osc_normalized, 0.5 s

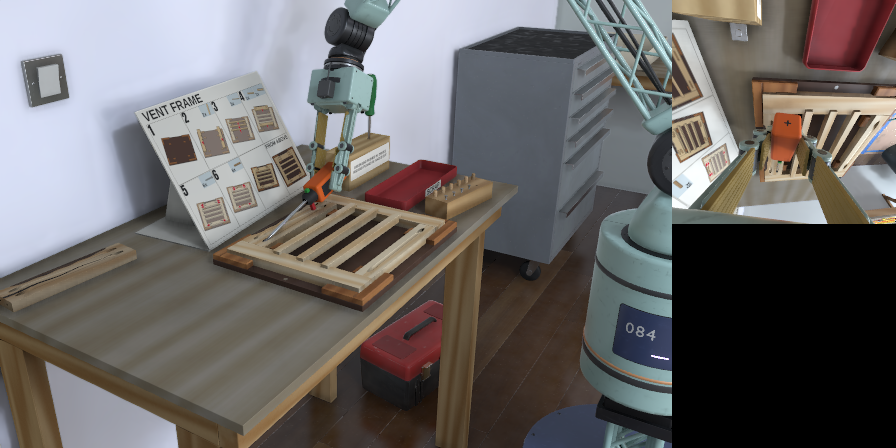R 248 -683 90, 49 13 -86, 4 99 16, 41. Camera 1458 134 627, -77 -50 -40, -54 84 -1

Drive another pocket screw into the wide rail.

[0.008, -0.006, -0.003, 0.000, 0.000, -0.001, 0.64]
